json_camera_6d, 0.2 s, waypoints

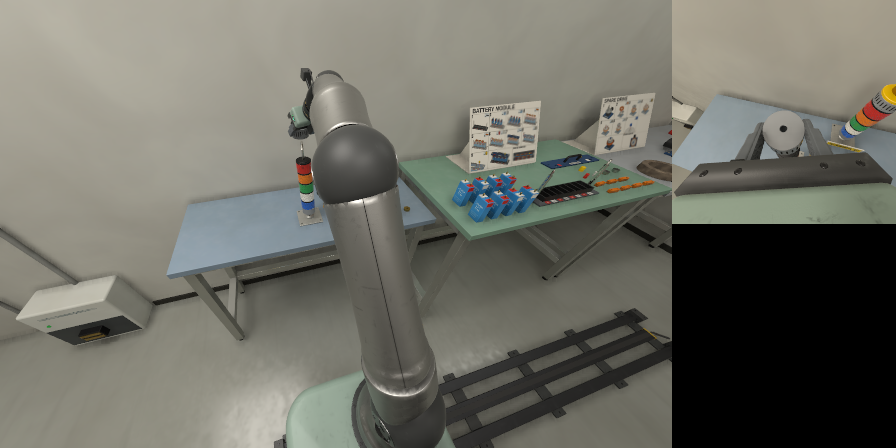R -116 -302 720, -45 4 89, 81 -40 42, 52. Base. Camera 1395, 0 -72 -69
{"arm": {"position": [-0.116, -0.302, 0.720], "rotation": [-0.374, -0.916, -0.147, 0.814, -0.399, 0.422], "gripper": 0.052}, "base": [0.000, 0.000, 0.000]}

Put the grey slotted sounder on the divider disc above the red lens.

{"arm": {"position": [-0.116, -0.293, 0.729], "rotation": [-0.372, -0.916, -0.148, 0.815, -0.399, 0.420], "gripper": 0.042}, "base": [0.000, 0.000, 0.000]}
